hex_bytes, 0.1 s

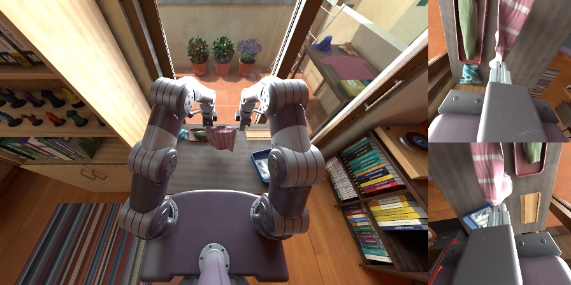R 153 632 497, 0 100 0, 0 0 100, 3. L -32 633 497, 0 100 1, 2 1 -100, 2. Base. Head 0 57. Camera 893, 0 84 54, 100 0 0

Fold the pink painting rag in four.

7FF7FD7DD800800800F678017F77E07FF80280FF80800800800800800
